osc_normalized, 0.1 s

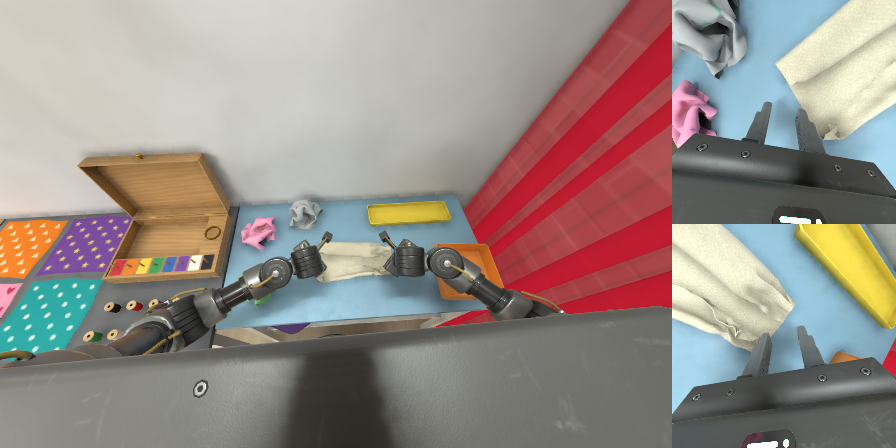R 434 -239 71, 47 -11 -88, 63 -66 42, 36. L 461 48 66, 49 0 -87, -73 -56 -40, 34. Base. Head -5 57. Camera 120 -6 789, 54 -5 -84, -9 -100 0

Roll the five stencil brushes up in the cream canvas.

[-0.009, 0.015, 0.000, 0.034, 0.035, -0.078, 0.40, -0.026, -0.009, 0.004, -0.028, 0.038, 0.094, 0.37, 0.000, 0.000, 0.000, 0.000, 0.000]
